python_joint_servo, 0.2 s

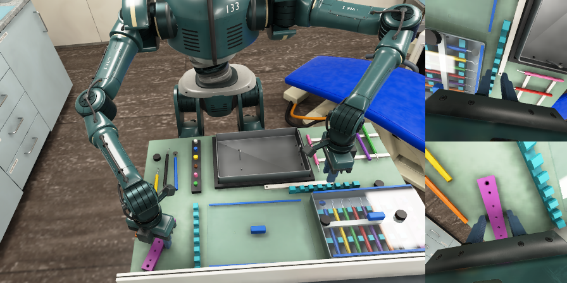R joints 71 22 -81 54 74 -81 53, 590 -189 870, 0 -1 -100, 35 93 -1, 46. L joints 96 56 -115 100 -90 69 -46, 454 296 924, -1 0 -100, -100 -1 1, 22. Torso joints 453. Base. Camera 979 5 1647, -69 -3 -72, 4 100 -8
right.servo_j([1.232, 0.380, -1.420, 0.937, 1.291, -1.410, 0.921])
right.gripper.move(0.046)
left.servo_j([1.674, 0.974, -2.016, 1.750, -1.573, 1.212, -0.801])
left.gripper.move(0.022)
torso.move(0.453)
base.move(0.000, 0.000, 0.000)

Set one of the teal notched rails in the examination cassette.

right.gripper.move(0.007)
